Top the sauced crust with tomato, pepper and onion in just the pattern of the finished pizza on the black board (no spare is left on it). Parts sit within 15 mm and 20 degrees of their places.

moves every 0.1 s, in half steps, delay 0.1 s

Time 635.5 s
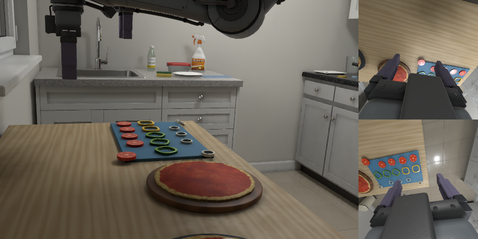C514 R455506556500600500472500596094e501395597 L442526447500600500472500596094e526489424

hold
R502502501
R509508510502502499500
R525518522504504499500
R542530530504504499500e527530528
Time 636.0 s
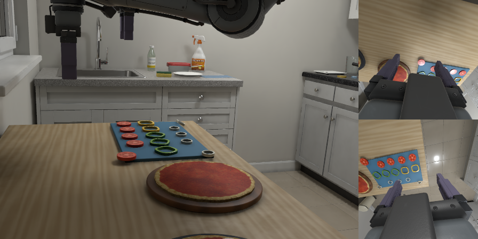C514 R457507557500600501473499596094e502396597 L442526447500600500472500596094e526489424

R557544532506504498500e533548536
R572554527508502498500e538564539
R587562513507498496500e540574538
R593566492505492495500e533586530
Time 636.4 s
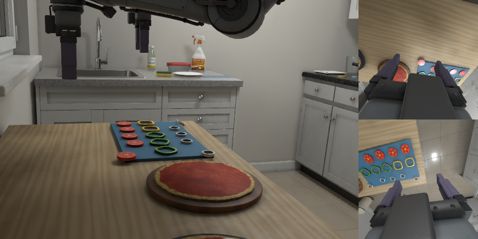C514 R471518564502600506475495597094e509406605 L442526447500600500472500596094e526489424

R594564471500486494500e531594520
R590558451498480494500
R581550435498476499500e515604500
R570540426496472499500e507598494
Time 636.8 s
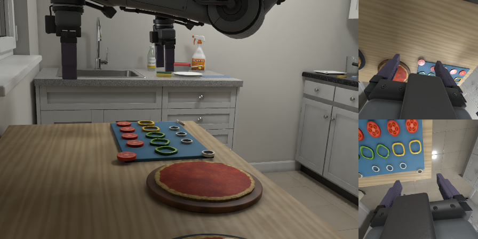C514 R491532555505600506463496593094e516426610 L442526447500600500472500596094e526489424

R555526422492470502500e499588482
R544518429493472504500e495572481
R535510440493476504500e495556481
R523504456495482504500e493540483
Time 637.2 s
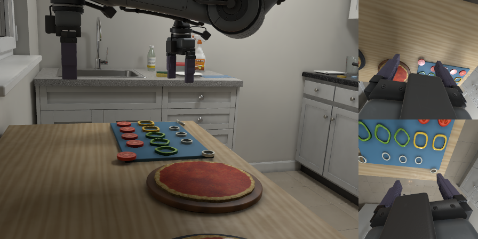C514 R503537539502600502444499583094e516446607 L442526447500600500472500596094e526489424

R511502474497490503500e495522489
R504500491
hold
R500500500
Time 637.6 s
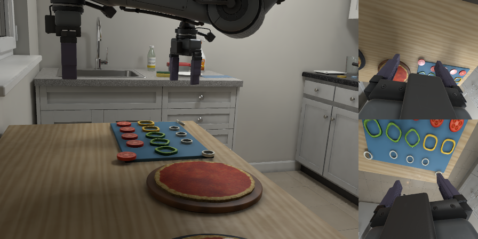C514 R505537534500600500438500579094e515452605 L442526447500600500472500596094e526488424

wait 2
B499508500
B497523501
B495538501
B493547501
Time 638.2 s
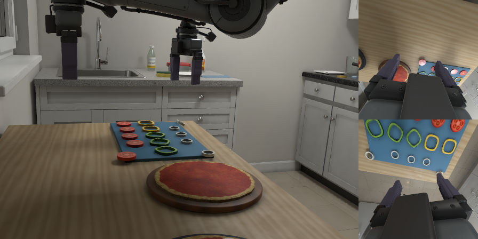C514 R506537531500600500438500579094e517451601 L443525444500600500472500596094e528488420

B493548501
B494541501
B496529501
B499513500
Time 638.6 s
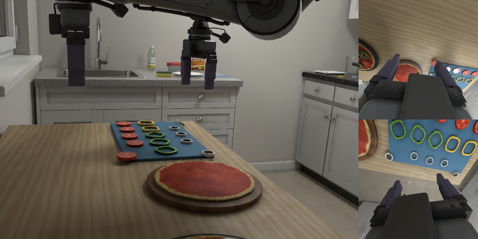C514 R515538511500600500438500578094e525452582 L452526423500600500472500596094e537489401

hold
hold
hold
hold
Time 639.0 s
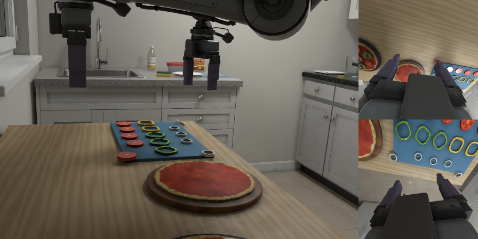C514 R516537509500600500438500578094e526452579 L453526421500600500472500596094e538488398

hold
hold
R502508491500496500460 L513506488500494500500
R505518480500492500460e487524485 L528512475500488500500
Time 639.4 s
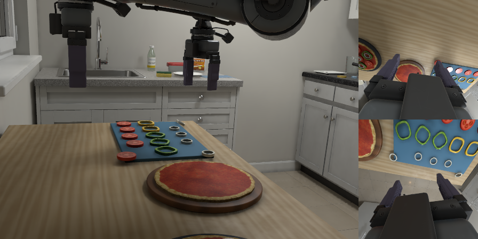C514 R516538508500600500438500578094e526452579 L453526421500600500471500596094e538488398

R508526471500488500460e479530479 L547520460500484500500
R506530471500486500500e482536474 L560524448500482500500
R508532469500486500460e484538473 L571528436500482500500
R508532469500488500470e482534472 L574526433500482500500
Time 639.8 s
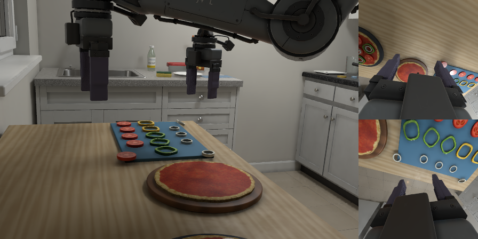C514 R518544502500600500431500572064e523458574 L465530411500600500459500591094e547496391

R508530469500488500500e480530473 L576524432499480498500
R508530469500488500500e479528471 L578522432499480498500
R508530469500486500500e479526471 L578520432500482500500
R508530469500486500500e481524470 L578518432500482500500
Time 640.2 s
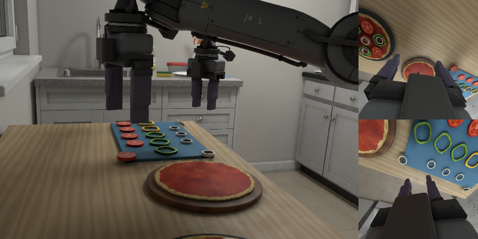C514 R519551495500600500424500565041e518466568 L482535395499600500446500584094e564504380

R508532469500488500500e487526470 L578516432499482498500
R506532469500488500500 L578514430499482498500
R506532469500486500500 L578512430500482500500
R508532471500486500500 L578510432500480500500
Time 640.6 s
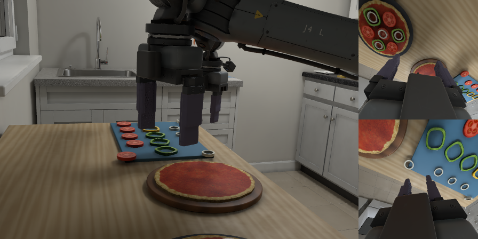C514 R521558488500600500418500557041e515472561 L499539380500600500435500576094e582507372

R509534473500488500500 L578508432499480498500
R507534473500488500500 L576506432499482498500
R506536476500486500500 L566504440500482500500
R504536478500486500500 L553502452500482500500
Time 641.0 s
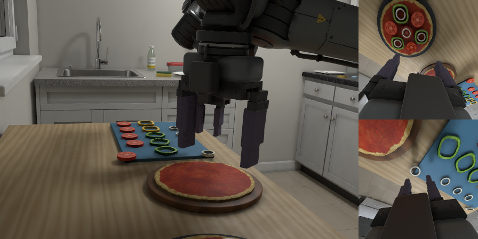C514 R522566482500600500412500548041e515478555 L517540365500600500424499565094e600507369

R502528487501488502500 L536502467499484498500
R502518493499490502500 L523500479498486499500
R499510498 L512500490
R498504501 L506500498500498500500
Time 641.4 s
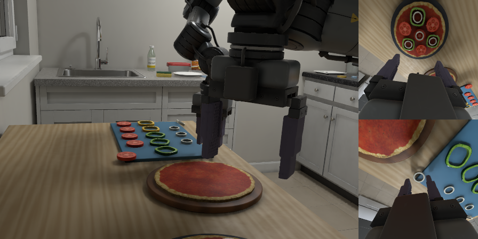C514 R523571479500600500408500540041e516481552 L524540358500600500417500556094e608505369

L500500500
R500500500
hold
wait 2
R501512502499500498500
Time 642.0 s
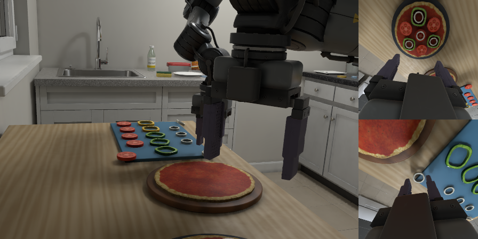C514 R523572479499600500408500540041e516481552 L524540358500600500417500556094e609505369

R501524502
R501526502
R500522500502500499497
R500514500502500499496
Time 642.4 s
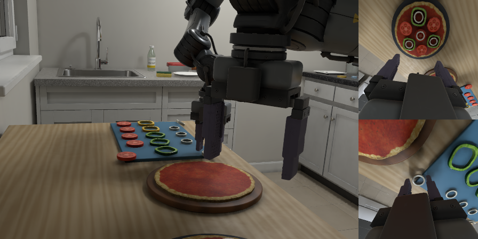C514 R523576479500600500408500540041e517482552 L524540358500600500417500556094e609505369

R500508500
hold
R500500500498500501497
hold
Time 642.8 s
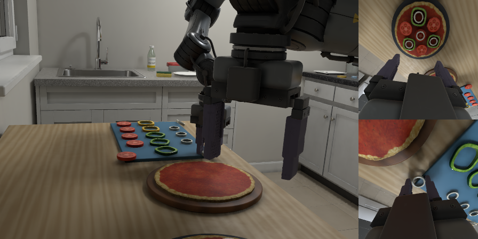C514 R523578479501600500409500540034e518483552 L524540358500600500417500556094e609505369

R500500500500500500497
hold
R499498498
R500482500
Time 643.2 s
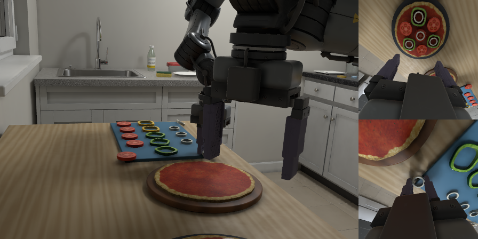C514 R523578479501600500409500540032e518482552 L524540358500600500417500556094e609505369

R498466494500500500497
R496456470500500500496
R491454440500500500508e459518435
R489466416e433514403
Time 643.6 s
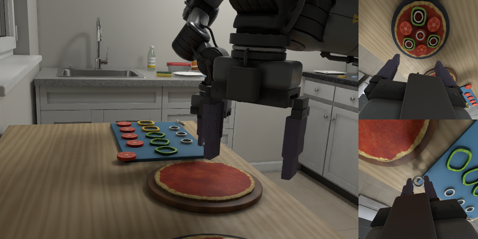C514 R522570475500600499409501540031e516483550 L524540358500600500417500556094e609505369

R485482404e423504383
R486494398502500499508e428492377
R486498398e436480377
R486500398e445470380
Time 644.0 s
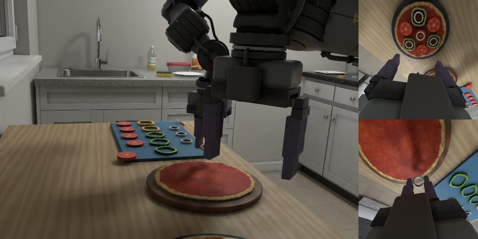C514 R519566453500600500409500540031e501484526 L524540358500600500417500556094e609505368

R486500400e454464382
R486500398e464458381
R485502402500500500508e481464391
R486504415e501482415
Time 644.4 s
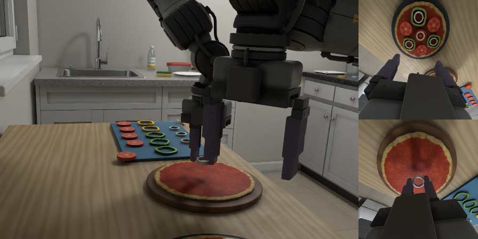C514 R516567431500600501409500540031e490476499 L524540358500600500417500556094e609505368

R490508430e512496438
R496512455
R498514478
R500510492
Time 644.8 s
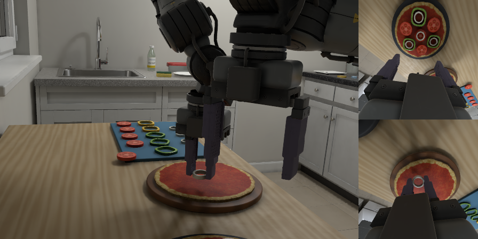C514 R514569418500600501409500541030e492474483 L524540358500600500417500556094e609505368

R499504498
hold
hold
hold
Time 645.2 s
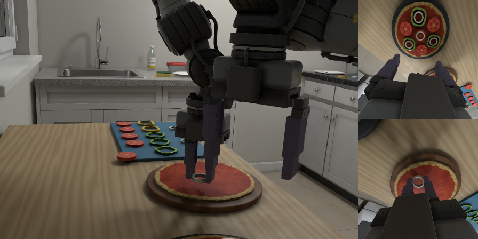C514 R514570417500600500409500541030e493475482 L524540358500600500417500556094e609505369

hold
R501512504
R500524506498498501500
R499522504
R501514502500500500510
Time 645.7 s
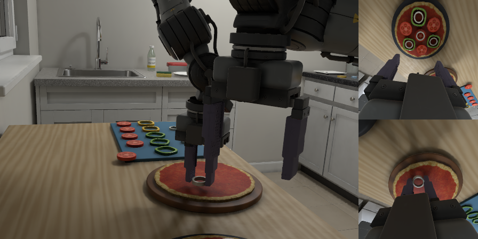C514 R514572418500600500408500540030e493476483 L524540358500600500417500556094e609505369

R499508498500500500507
hold
hold
hold
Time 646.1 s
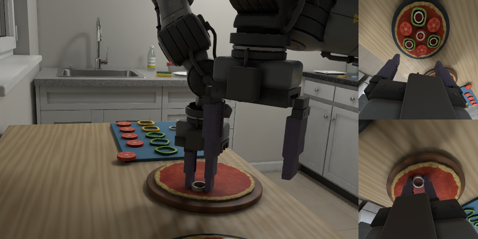C514 R514575418500600500408500540030e494476483 L524540358500600500417500556094e609505369

hold
hold
hold
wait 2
R501482502
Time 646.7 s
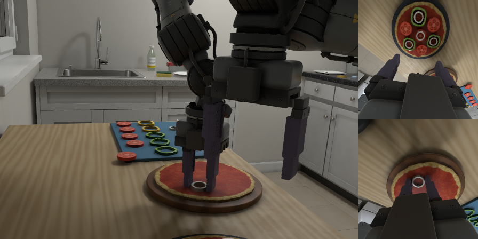C514 R514574418500600500408500540037e494476483 L524540358500600500417500556094e609505369

R500466508
R496464537500498500500
R495470570500492500504
R495482593500490500500e474484582
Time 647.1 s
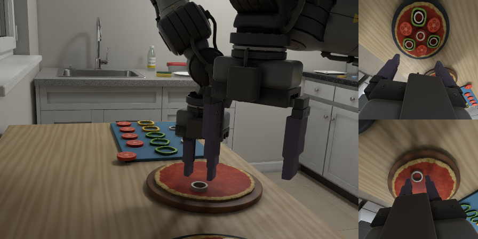C514 R513569421500600499408500539037e491474487 L524540358500600500417500556094e609505369

R495494599500490500500e478482590
R494498602500488500500
R494500604502488499500
R494500604502488499500
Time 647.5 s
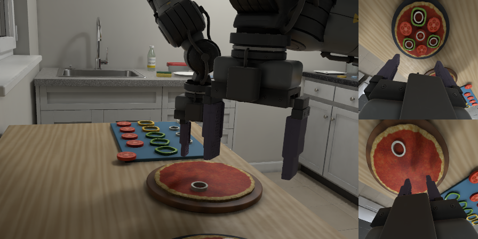C514 R512566443500600499405500531041e486471508 L524540358500600500417500556094e609505369

R496500601500488500500
R494502602500488500500e510470599
R494502604500488500500e515464598
R494500602500488500500e524462599
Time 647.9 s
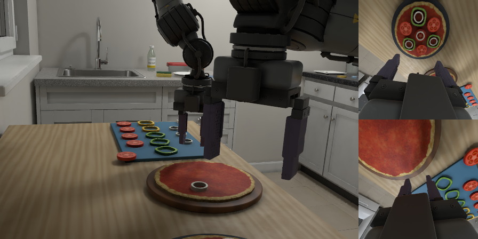C514 R511566466500600500402500522041e487466530 L524540358500600500417500556094e609505369

R494500602500488500500e532460597
R494502602500488500500
R495506599500488500500
R496512587500490500500
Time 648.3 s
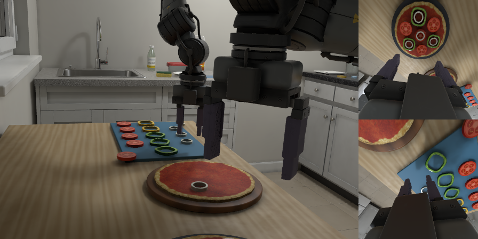C514 R510566489500600500401500513041e494457552 L524540358500600500417500556094e609505369

R496516568500492500500
R497518540
R499518519500498500500
R500512506
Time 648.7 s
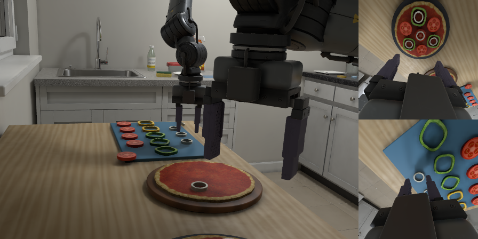C514 R509569504500600500400500507041e502452563 L524540358500600500417500556094e609505369

R501506502
hold
hold
R499500498
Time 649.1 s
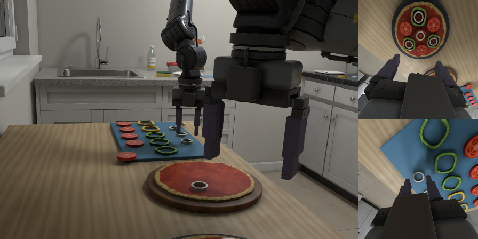C514 R509571505500600500400500507041e503452564 L524540358500600500417500556094e609505369

hold
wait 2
R500514500
R499526498
R501526498
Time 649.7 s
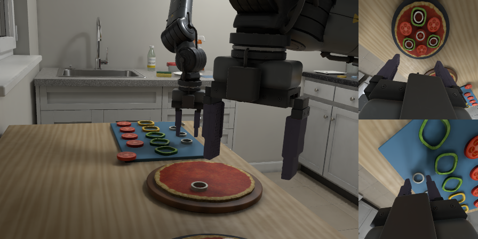C514 R509573505500600500400500507041e503453563 L524540358500600500417500556094e609505369

R500522500500500500497
R500514500
R500508500
R500502500500500500496e492498494
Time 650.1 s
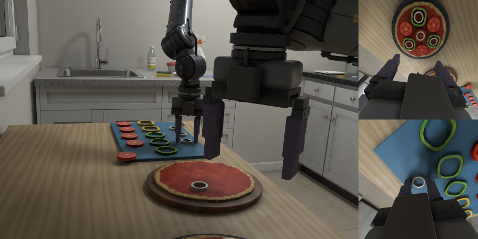C514 R509577504500600500400500507041e502456561 L524540358500600500417500556094e609505369

R500500500e492496494
R498500499500500500497e498498499
R500500500
R500500500500500500497
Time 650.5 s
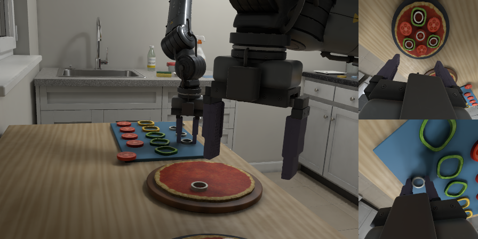C514 R509578504500600500400500507035e501456560 L524540358500600500417500556094e609505369

hold
hold
R500496500
R502480499
R502462493500500500497
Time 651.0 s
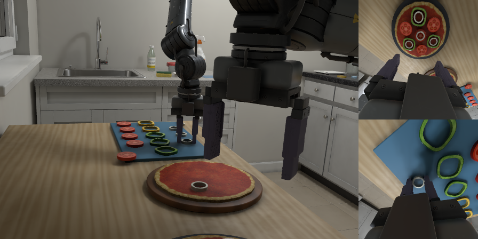C514 R509577504500600500400500507033e501455560 L524540358500600500417500556094e609505369

R512452463500500500496
R524454431500500500508
R532470408
R536486398502500499508e450546404
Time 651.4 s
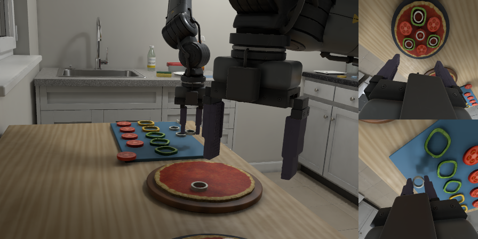C514 R512568496500600499400500507031e499455559 L524540358500600500417500556094e609505369

R539496395e454552388
R539500395e467552385
R539502395e479550383
R539500395e489544380
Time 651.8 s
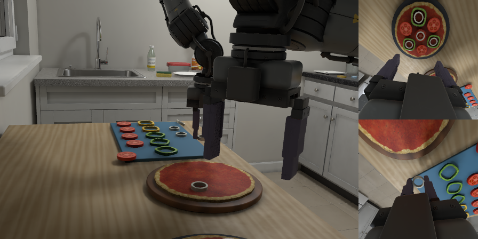C514 R520566473500600500400500507031e490466535 L524540358500600500417500556094e609505368

R539500395e500540382
R537502398e507534386
R534506409e513528399
R526508424e511512414
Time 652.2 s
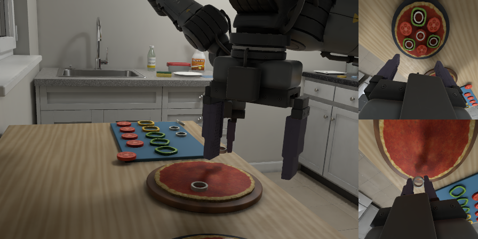C514 R528566450500600500400500507030e489475509 L524540358500600500417500556094e609505368

R517512451e505498438
R507514475e500494465
R502510491e498498486
R501504498
